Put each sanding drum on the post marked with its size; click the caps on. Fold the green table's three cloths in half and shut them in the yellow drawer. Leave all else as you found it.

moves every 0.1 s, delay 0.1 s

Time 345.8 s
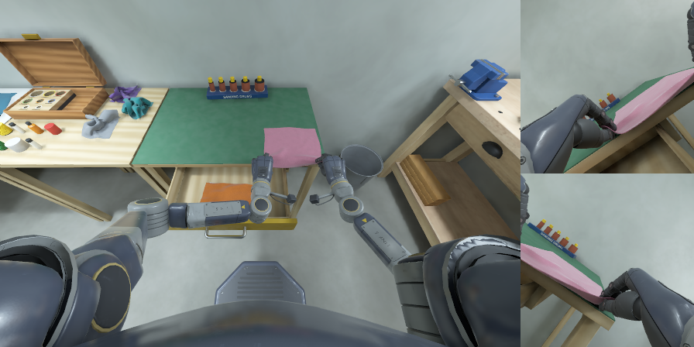C556 R565643360494568573494427568000t517545625i525553626m507550625r490543556l478542551e603618235 L512643360507568573494573432000t514457625i523449626m509448626r490457556l478458551e429616294 E500556

R499487502497500500500e520485514 L500487503496500501500
R499481503497500499500e528476521 L500482504497501500500
R499477504496499499500i496486494 L499478504497501500500
R499475505496500500500 L498475504496500500500e497490509
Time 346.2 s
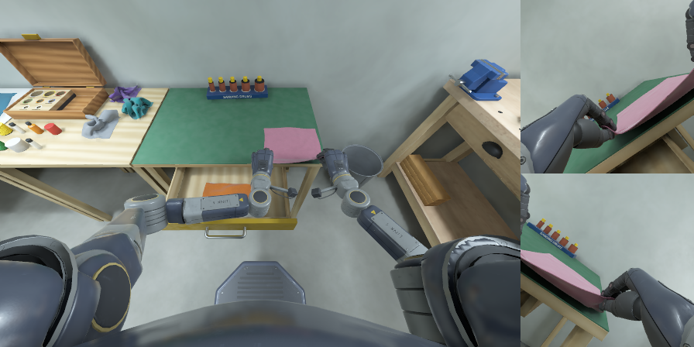C556 R565637362494572570494430571000t517545625i525553626m507550625r490543556l478542551e610612240 L511637362507572569493570429000t514457625i523449626m509448626r490457556l478458551e428614295 E500556

R499474505497500500500 L498473505496500500500e498489511
R498473505497500499500 L499474505497501500500e499490510
R498473504497500499500 L498474504497500500500e500490509
R498473504497500500500 L497473504497500500500
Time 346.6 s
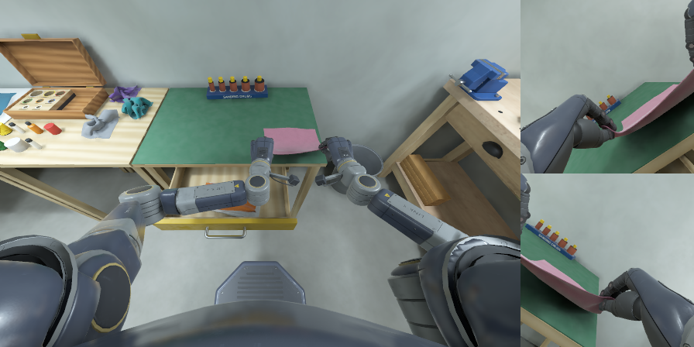C556 R564626364494575565493434575000t517545625i526553626m507550625r490543556l478542551e621597251 L511626364507575565492566425000t514457625i523449626m509448626r490457556l478458551e427609299 E500556

R497472504497500500500 L497472505497500501500
R496470505497500500500 L497471505497500501500
R495470505497500499500e507459523 L496471504497500500500e500485512
R494471504496500499500e505456522 L494471504496500500500
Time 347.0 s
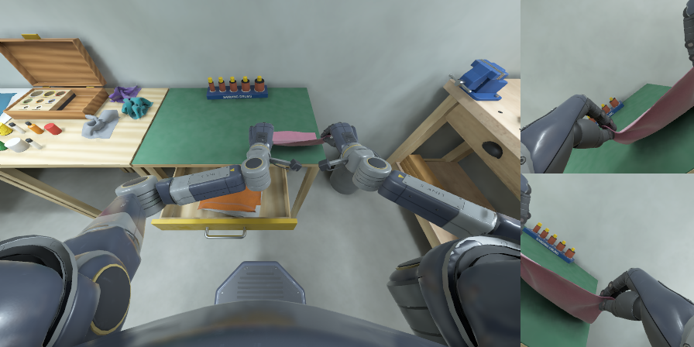C556 R563614366494579562493438578000t517545625i526553626m507550625r490543556l478542551e626582260 L510614367506579562492562422000t514457625i523449626m509448626r490457556l478458551e427605303 E500556

R494472503496500500500e502461517 L494472503496500500500
R494473502497500500500e499465514 L494473501497500500500
R492475499497500500500e497464514 L492475499497500500500e499492505
R489476497496500499500 L489476498496500500500e497490506
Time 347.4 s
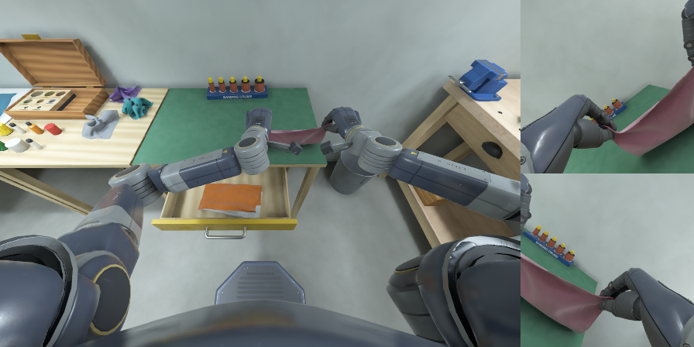C556 R561603368495582557493443582000t517545625i526553626m507550625r490543556l478542551e627565268 L508603368506582557491557419000t514457625i523449626m509448626r490457556l478458551e427598308 E500556

R485476495496500499500 L486477496496500500500e493488505
R483477493496500499500e493475511 L483476493496499500500e491487503
R480479490495500500500e493482511 L480479490495499501500
R478481489495500500500e492490514 L478481489495500501500
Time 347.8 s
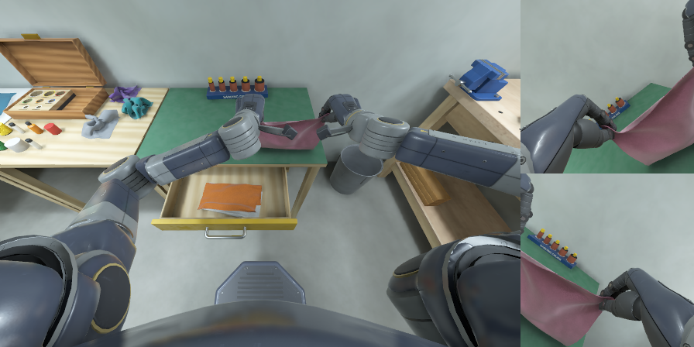C556 R555593365495586551492448585000t517545625i526554626m507549625r490543556l478542551e625550273 L502593365505585552492552415000t514457625i523449626m509448626r490457556l478458551e424593309 E500556

R477486488496500499500e492501517 L477485489496500500500
R476490488496500499500e493507519 L477491488495500500500
R474494488495500500500 L474495487495500501500
R471498486495500500500e485500526 L471497485495500501500
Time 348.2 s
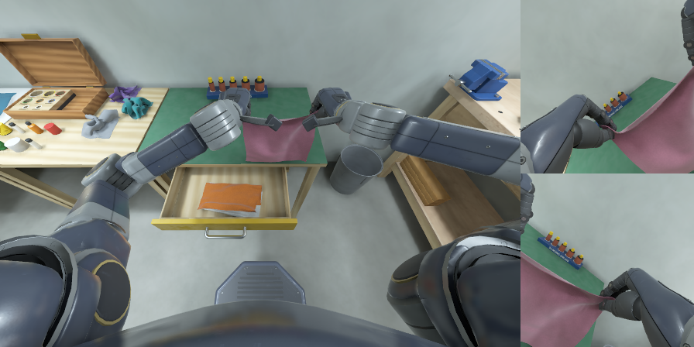C556 R545587360496589545492454589000t517545625i526554626m507549625r490543556l478542551e622548280 L492587361504589545491545411000t514457625i523449626m509448626r490457556l478458551e418590308 E500556

R468499483495500499500e480500530 L468499483494500500500
R465499481494500499500e476495532 L465500481494500500500
R463500480494500499500e472489532 L464500480494500501500
R463500480494500499500 L464500479494500501500
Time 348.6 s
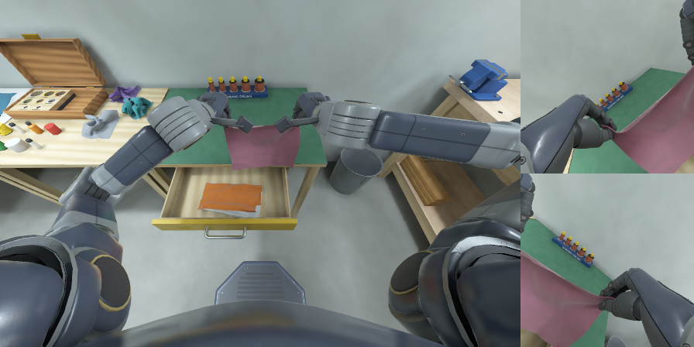C556 R530588353496593538492462592000t517545625i526554626m507549625r490543556l478542551e614547292 L477587353504592538491538408000t514457625i523449626m509448626r490457556l478458551e408592300 E500556

R466499480494500499500 L467500480494500500500
R470500481495500500500 L470499481494500500500
R474501483495500500500e472494519 L474501482495500501500
R477502484496500500500e473494516 L477503484496500501500
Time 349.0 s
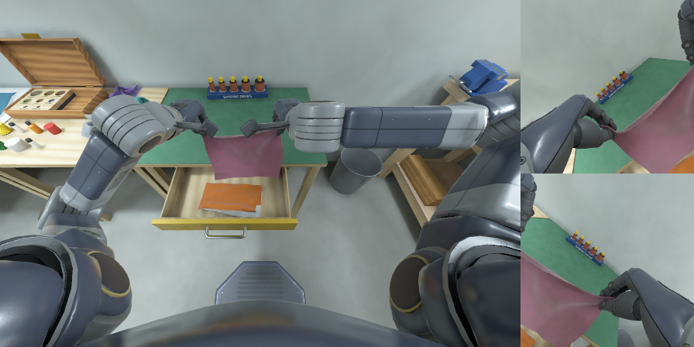C556 R516588344497595530491470595000t517545625i526554626m507549625r490543556l478542551e600544305 L463587344503595530490530405000t514457625i523449626m509448626r490457556l478458551e400595290 E500556

R479505484497500499500e474497515 L479504484496500501500
R479507484496500499500e474500514 L479506484496499500500
R481508485496500500500 L481508485496499500500e491507477
R483509485497500500500 L484509486496500501500
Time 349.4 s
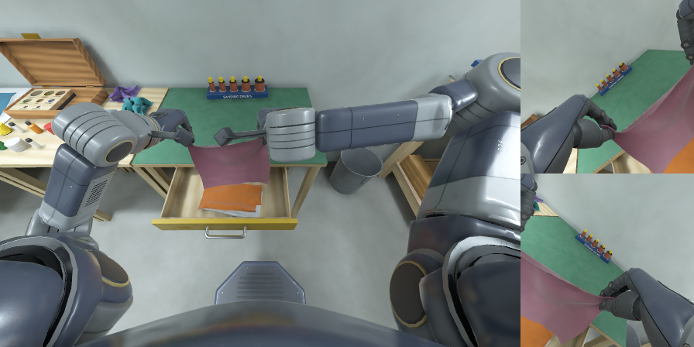C556 R506590338498597524491476597000t517545625i526554626m507549625r490543556l478542551e589542312 L453590338502597525491525404000t514457625i523449626m509448626r490457556l478458551e395598280 E500556

R487509486497500500500 L488509486496500501500
R492509488497500500500 L491509487496500500500
R496509489497500500500 L495509489497500500500
R498510488497500500500 L498509489497500501500
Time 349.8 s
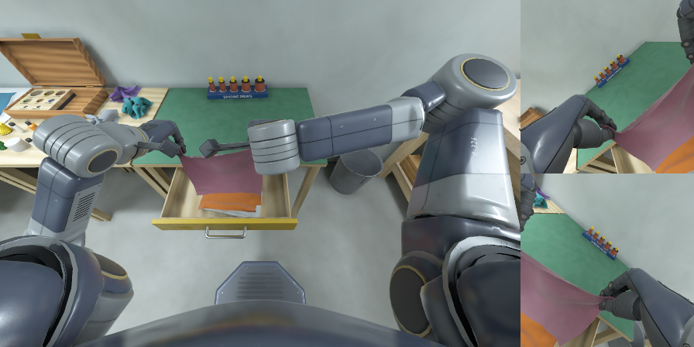C556 R501595332498598520491480598000t517545625i526554626m507549625r490543556l478542551e581544315 L448594332502598519491519402000t514457625i523449626m509448626r490457556l478458551e393602271 E500556

R499511488497500500500 L500510488
R499511489 L500511489498500500500
R499510490498500500500 L499510490497500500500
R500509491497500499500e497503502 L499509491
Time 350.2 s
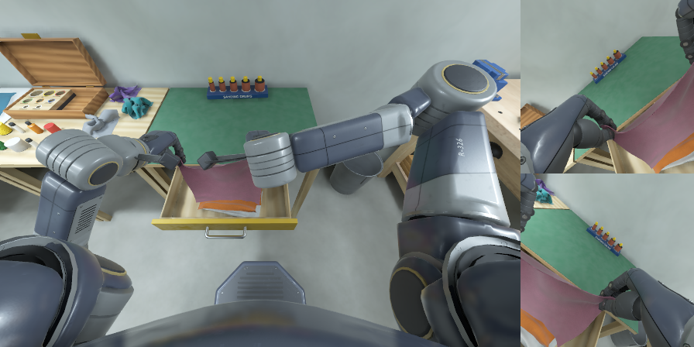C556 R500599328498599516491484598000t517545625i526554626m507549625r490543556l478542551e578546317 L447599328502599516490516402000t514457625i523449626m509448626r490457556l478458551e394606266 E500556

R500507493e499501502 L501507493498500500500
R500504495498500500500e498500500 L501504495497500500500
R501502497e501501500 L501502497
R501501499
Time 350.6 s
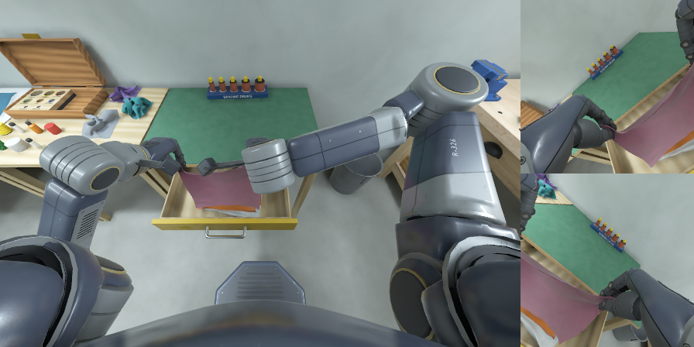C556 R500602325499599513491487599000t517545625i526554626m507549625r490543556l478542551e576547318 L447602325501599512490512401000t514457625i523449626m509448626r490457556l478458551e395608263 E500556

R501500499 L500500499
hold
hold
L501499499
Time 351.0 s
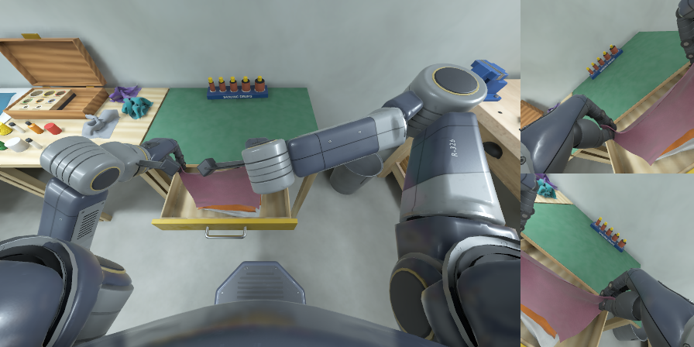C556 R500603325499599512491488599000t517545625i526554626m507549625r490543556l478542551e576548318 L447603325501599512490512401000t514457625i523449626m509448626r490457556l478458551e395608263 E500556

L502499499
R502499499 L503499499
hold
hold
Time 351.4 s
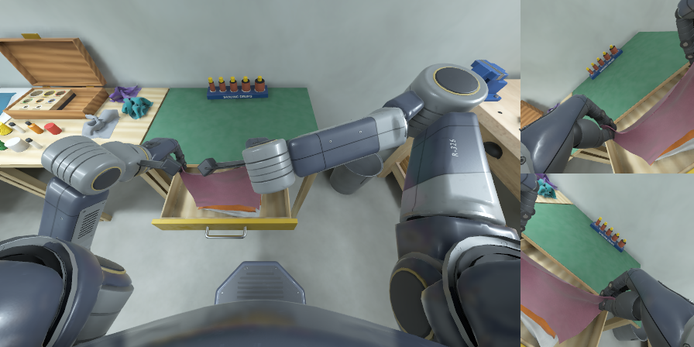C556 R500603325499599512491488599000t517545625i526554626m507549625r490543556l478542551e577548318 L447603325501599512490512401000t514457625i523449626m509448626r490457556l478458551e395608263 E500556

hold
hold
hold
R501500499
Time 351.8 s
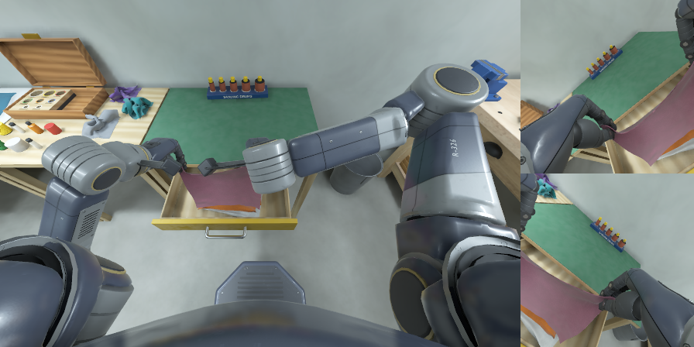C556 R500603325499599512491488599000t517545625i526554626m507549625r490543556l478542551e577548318 L447603325501599512490512401000t514457625i523449626m509448626r490457556l478458551e395608263 E500556

hold
hold
hold
hold
hold
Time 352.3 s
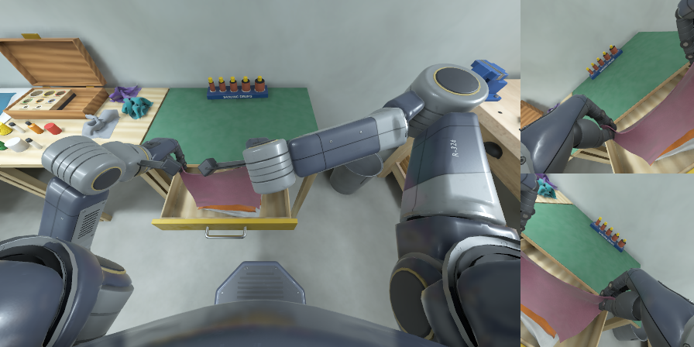C556 R500603325499599512491488599000t517545625i526554626m507549625r490543556l478542551e577548318 L447603325501599512490512401000t514457625i523449626m509448626r490457556l478458551e395608263 E500556

hold
R501502498 L500501498
R501505498 L500505498
R500509498 L500509498
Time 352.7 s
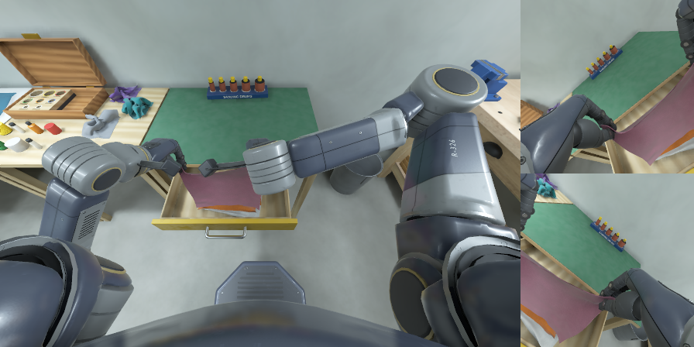C556 R500604325499599512491488599000t517545625i526554626m507549625r490543556l478542551e577548318 L447603325501599512490512401000t514457625i523449626m509448626r490457556l478458551e395609263 E500556

R500511497 L500511498
R501512497 L500513499
R501513498 L500513499
R501512501 L501511501501500501500e505507488
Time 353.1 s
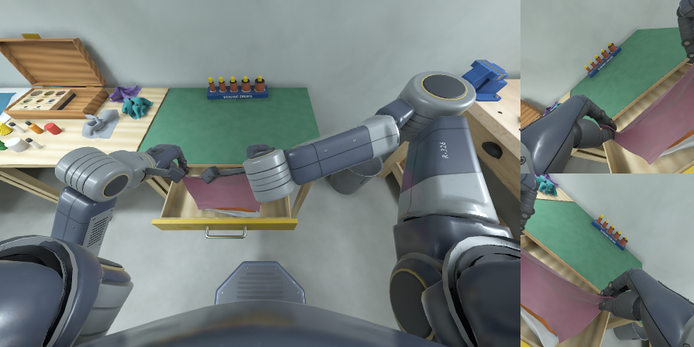C556 R500609324499599512491488599000t517545625i526554626m507549625r490543556l478542551e576551318 L447609325501599512490512401000t514457625i523449626m509448626r490457556l478458551e399613257 E500556

R501510503 L501510503e503505492
R501510506 L500510505500500500500
R500511508e503503500 L500510507
R500511509e503502500 L501511509
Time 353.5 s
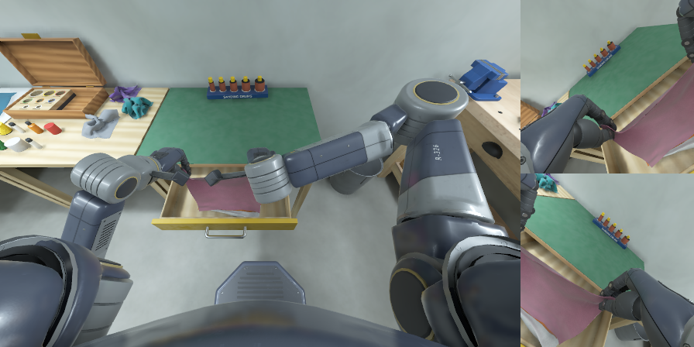C556 R500614327499599512491488599000t517545625i526554626m507549625r490543556l478542551e576553319 L447613327501599512490512401000t514457625i523449626m509448626r490457556l478458551e401616253 E500556

R501512510e505505500 L501512510
R501513512e506507500 L500514512
R501514513e503508499 L500514513
R501514514e504507499 L501514514e503505503
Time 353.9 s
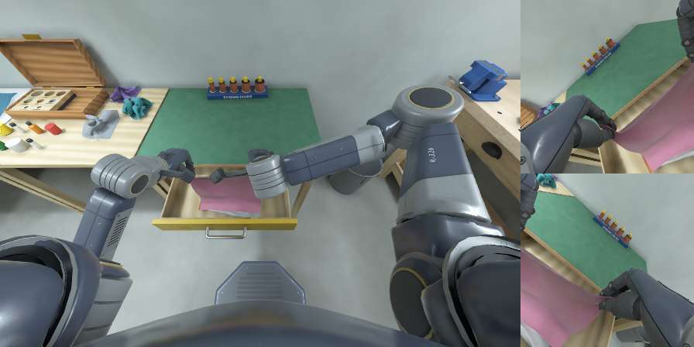C556 R500620332499599512491488599000t518545625i526554626m507549625r490543556l478542551e577556318 L447620332501599512490512401000t514457625i523449626m509448626r490457556l478458551e403618251 E500556

R501514514e505507500 L501514515
R500514514e503506499 L501514514e505501500
R501515513e502507500 L500514513
R500514513 L500513513
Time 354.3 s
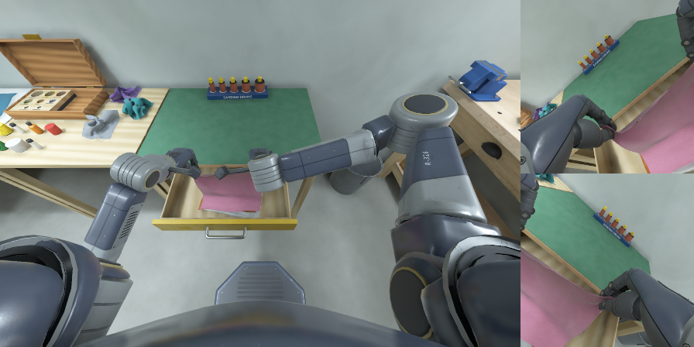C556 R500627339499599512491488599000t518545625i526554626m507549625r490543556l478542551e578559318 L447626339501599512490512401000t514457625i523449626m509448626r490457556l478458551e405619252 E500556

R500513514 L500513513
R501514514 L501515513
R501515514 L501515514
R501515514 L501514514
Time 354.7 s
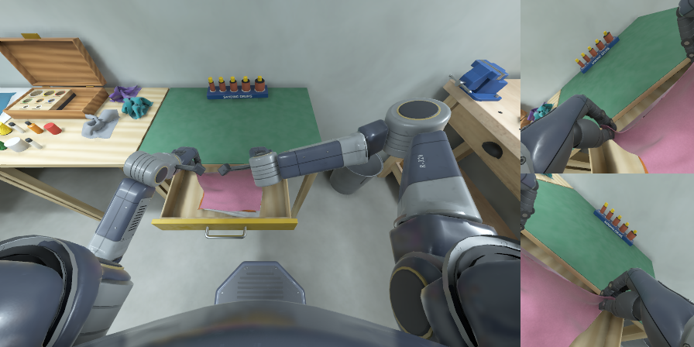C556 R500633345499599512491488599000t518545625i526554626m507549625r490543556l478542551e579562318 L447633345501599512490512401000t514457625i523449626m509448626r490457556l478458551e406620254 E500556

R501514513e499506500 L500514513
R501512511e500504500 L500512511
R500510509e500505500 L501510510
R500507506e500505500 L501507507
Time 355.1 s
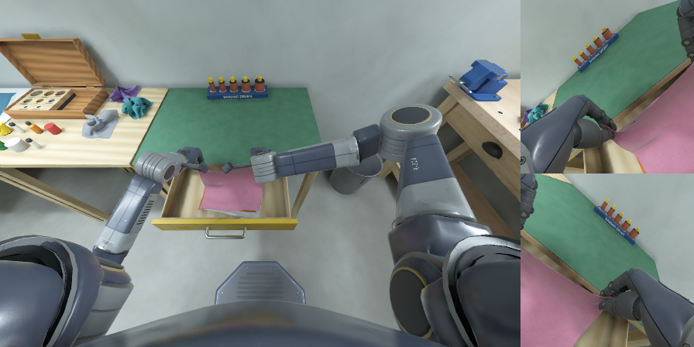C556 R500639351499599512491488599000t518545625i526554626m507549625r490543556l478542551e578566318 L447639351501599512490512401000t514457625i523449626m509448626r490457556l478458551e408621256 E500556

R500504504e500503500 L500504504
L500501501
R501500500
R501500499
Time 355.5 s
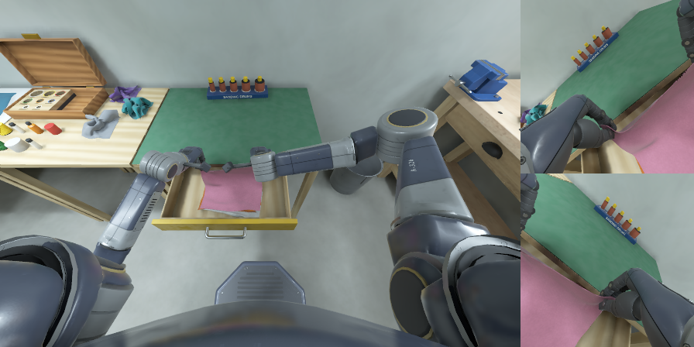C556 R500641353499599512491488599000t518545625i526554626m507549625r490543556l478542551e578567318 L447641353501599512490512401000t514457625i523449626m509448626r490457556l478458551e408621257 E500556

hold
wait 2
R500500497 L500500498
R500500495 L500501496
R500501491 L501502493
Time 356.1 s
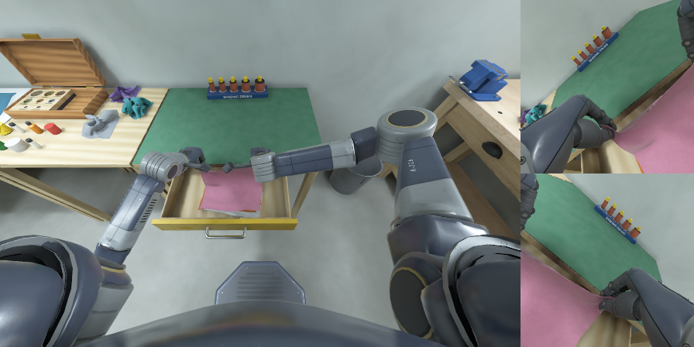C556 R500641352499599512491488599000t518545625i526554626m507549625r490543556l478542551e578567318 L447641353501599512490512401000t514457625i523449626m509448626r490457556l478458551e408621256 E500556

R501502488 L501502490
R500503486501499501500e499502500 L500503489501500500500
R500504486 L500504488
R500504485 L500505488
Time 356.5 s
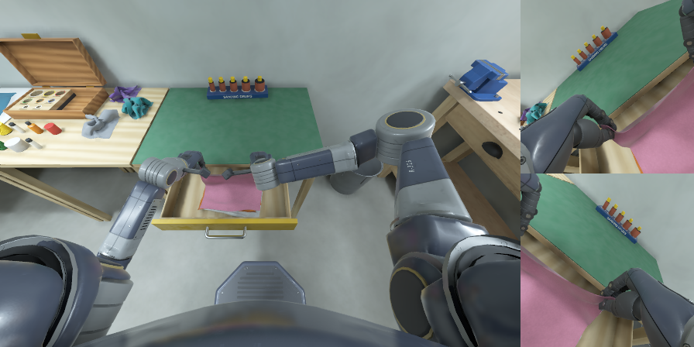C556 R500642347498599513491487599000t518545625i526554626m507549625r490543556l478542551e578568318 L447642349501599513490513401000t514457625i523449626m509448626r490457556l478458551e410623252 E500556

R501504485 L501505488
R500505486501500500500 L500505487500501500500
R500507487 L500507487
R500509486e495506500 L500509486501500500500e502499481
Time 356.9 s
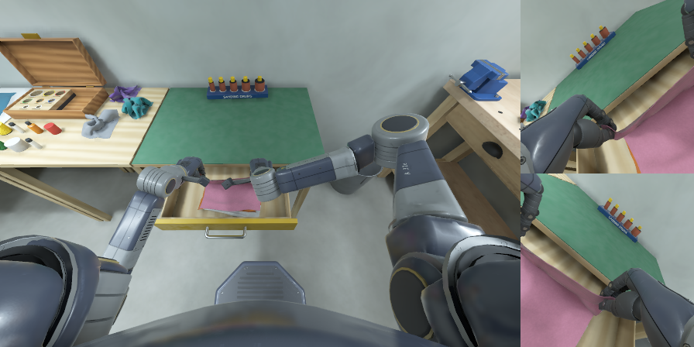C556 R500645341498599514491486599000t518545625i526554626m507549625r490543556l478542551e577571318 L447645344501599514489514402000t514457625i523449626m509448626r490457556l478458551e413625245 E500556

R501510486501500500500e495506500 L501510486e494494481
R501511486e495509500 L501510486e486489485
R501511487e496510499 L500511487501500500500e482487488
R500511489501500500500e495510499 L500511488e482486489
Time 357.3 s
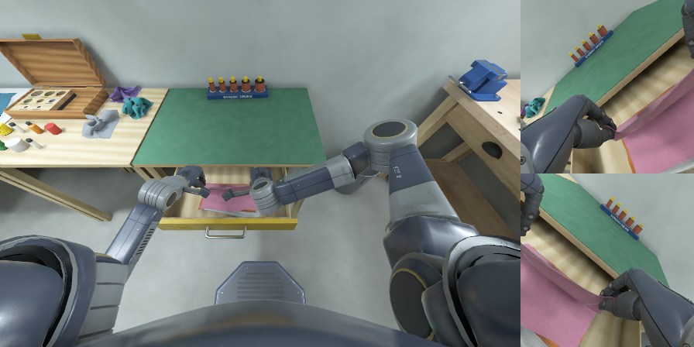C556 R500650336498599515491485598000t518545625i526554626m507549625r490543556l478542551e575574318 L447650338501599515490515402000t514457625i523449626m509448626r490457556l478458551e410623237 E500556

R500512490e495510499 L500511489e484486492
R501512491e496509499 L500512490e485486494
R501512491501500500500e496509499 L500513491501500500500e486488495
R501511492 L500511493e490491496
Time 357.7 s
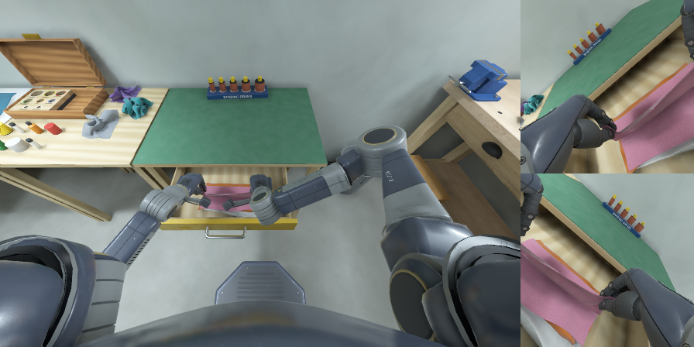C556 R500655332498599516491484598000t518545625i526554626m507549625r490543556l478542551e573578317 L447655334502599516490516402000t514457625i523449626m509448626r490457556l478458551e403617233 E500556

R500510493 L500510494e494494497
R501509495 L501509495e495495499
R501508497 L501508496e495495500
R501507498 L501507497e495496502
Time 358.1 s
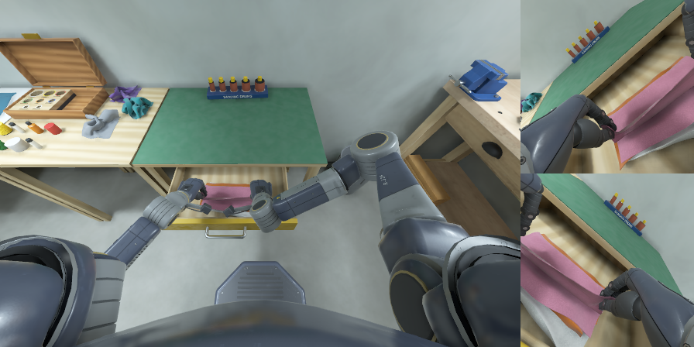C556 R500659330498599517491483598000t518545625i526554626m507549625r490543556l478542551e572582317 L447660332502599517490517402000t514457625i523449626m509448626r490457556l478458551e400613231 E500556

R500507497 L501507497e495496502
R500505498 L500505498e495496503
R501503499 L500503499e495496503
L501501499e497498503
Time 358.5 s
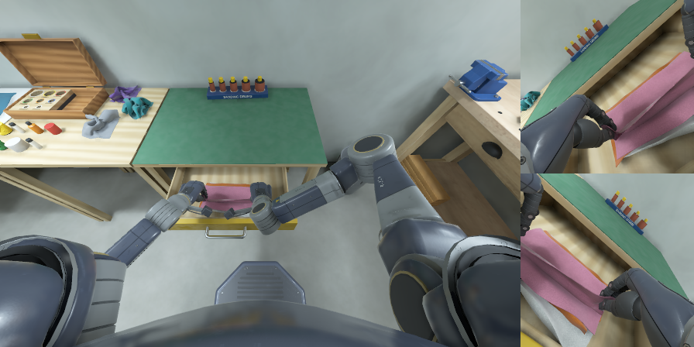C556 R500662329498599517490483598000t518545625i526554626m507549625r490543556l478542551e571584317 L447662331502599517490517402000t514457625i523449626m509448626r490457556l478458551e398611232 E500556

R501500499 Le499500501
hold
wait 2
R500496500 L501496501e496497505
R500492502 L501492502e492494510
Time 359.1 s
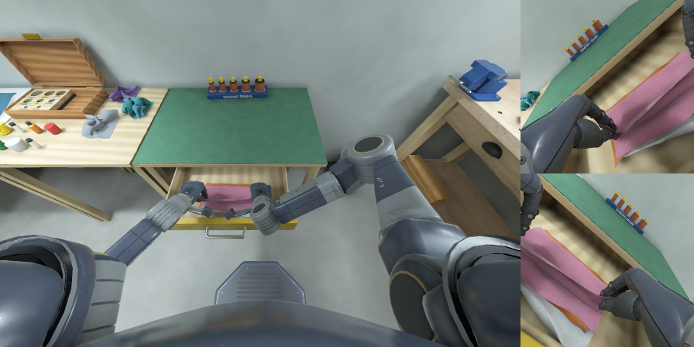C556 R500663329498599517491483598000t518545625i526554626m507549625r490543556l478542551e571584316 L447663331502599517490517402000t514457625i523449626m509448626r490457556l478458551e397611233 E500556

R501488504 L500488504e488491514
R501486505500501500500 L500485506e490492515
R501485506 L501484507e494495514
R500485507 L501485508500499500500e496497514
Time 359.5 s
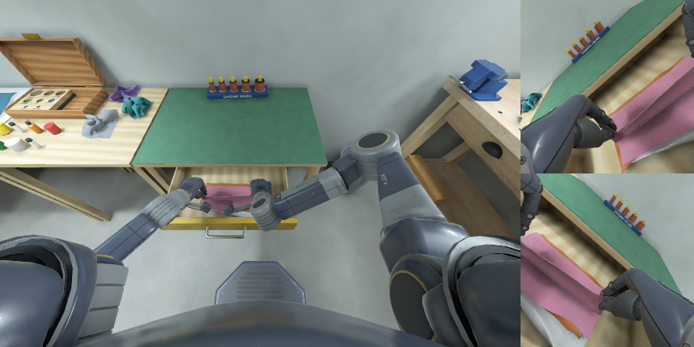C556 R500658331498599517491483598000t518545625i526554626m507549625r490543556l478542551e572581317 L447658333502599517490517402000t514457625i523449626m509448626r490457556l478458551e393607238 E500556

R501487510499500500500 L501487511499499500500e497498516
R501489513 L501489513e498499518
R501490515 L501490515
R501491515499500500500 L500491516
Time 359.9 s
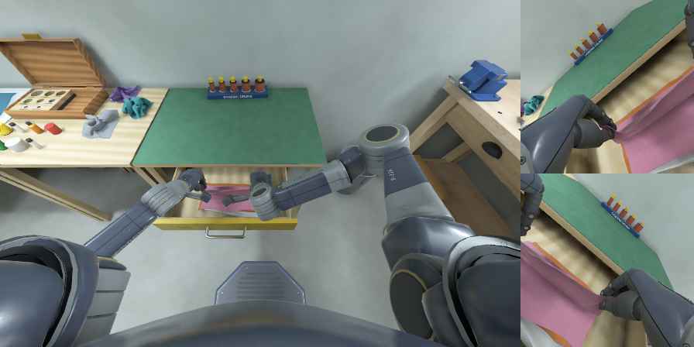C556 R500652335499599516491484598000t518545625i526554626m507549625r490543556l478542551e574576318 L447652338502599515490516402000t514457625i523449626m509448626r490457556l478458551e392606244 E500556

R501492513 L500492513499500501500
R500495509 L500495508
R500500502 L500500502
R501504496 L500504496501500500500
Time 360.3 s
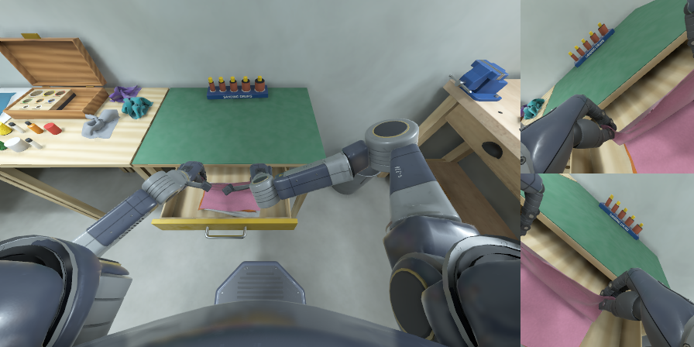C556 R500649341499599515491485599000t518545625i526554626m507549625r490543556l478542551e576574318 L447649344501599514490514402000t514457625i523449626m509448626r490457556l478458551e391606251 E500556

R501508492 L501507492
R501511491501500500500e496506500 L501510491501500500500
R501512491e495506500 L501512491501500500500
R500512491501500500500 L501512491
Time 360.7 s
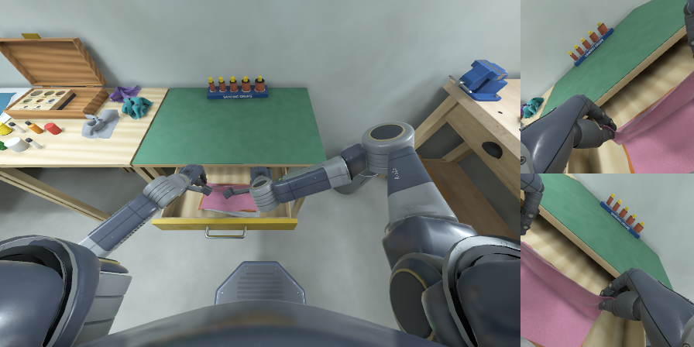C556 R500653339499599515491485598000t518545625i526554626m507549625r490543556l478542551e575576318 L447653342501599515490515402000t514457625i523449626m509448626r490457556l478458551e392607248 E500556

R500512491501500501500 L500512492501500500500
R501512492 L501512492
R501511493501500500500 L501511492
R501511494 L501511493501500500500
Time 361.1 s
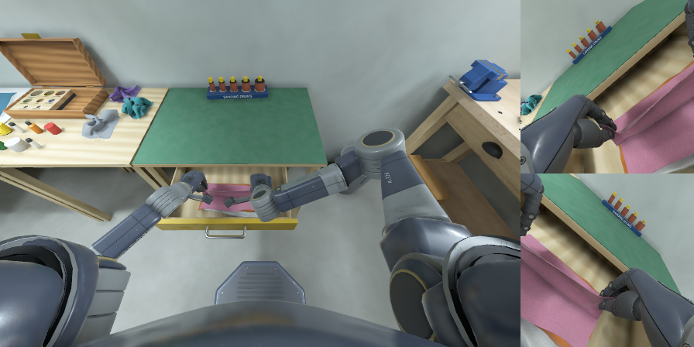C556 R500658335498599516491484598000t518545625i526554626m507549625r490543556l478542551e573580317 L447658339501599517490517402000t514457625i523449626m509448626r490457556l478458551e394609242 E500556

R501509495501500500500 L500509495
R500505496 L501505497
R500502498 L501502498
R501501499
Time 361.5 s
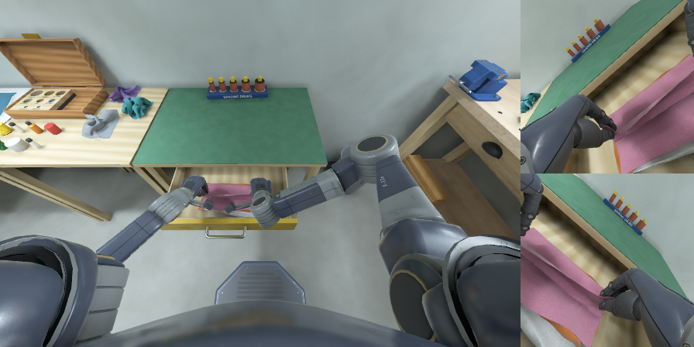C556 R500662334498598518491482598000t518545625i526554626m507549625r490543556l478542551e572584316 L447662337501598518490518402000t514457625i523449626m509448626r490457556l478458551e395610239 E500556

R501500499
Re498498501
hold
hold
